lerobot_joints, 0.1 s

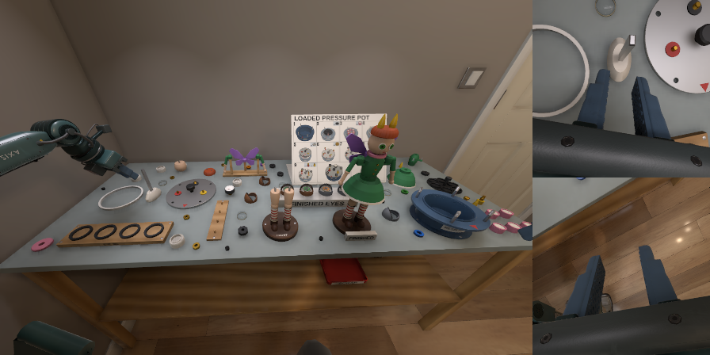R joints 120 82 -101 108 -88 89 25, 435 -421 941, 31 1 -95, 1 -100 -1, 35. L joints 103 82 -99 74 -82 64 -14, 511 586 882, 51 -4 -86, -8 -100 0, 24. Torso joints 251. Base. Camera 116 20 1200, 82 19 -54, 22 -97 0
{"right_j1.pos": 119.8, "right_j2.pos": 82.4, "right_j3.pos": -101.5, "right_j4.pos": 107.8, "right_j5.pos": -87.9, "right_j6.pos": 89.5, "right_j7.pos": 25.1, "right_grip.pos": 32, "left_j1.pos": 103.3, "left_j2.pos": 82.2, "left_j3.pos": -99.2, "left_j4.pos": 74.4, "left_j5.pos": -82.2, "left_j6.pos": 64.3, "left_j7.pos": -14.0, "left_grip.pos": 21, "t1.pos": 251.2, "forward.pos": 0.0, "left.pos": 0.0, "turn_left.pos": 0.0}

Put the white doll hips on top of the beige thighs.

{"right_j1.pos": 119.8, "right_j2.pos": 82.4, "right_j3.pos": -101.5, "right_j4.pos": 107.9, "right_j5.pos": -87.9, "right_j6.pos": 89.5, "right_j7.pos": 25.1, "right_grip.pos": 32, "left_j1.pos": 101.8, "left_j2.pos": 81.0, "left_j3.pos": -99.8, "left_j4.pos": 73.2, "left_j5.pos": -81.9, "left_j6.pos": 62.3, "left_j7.pos": -14.0, "left_grip.pos": 21, "t1.pos": 251.2, "forward.pos": 0.0, "left.pos": 0.0, "turn_left.pos": 0.0}
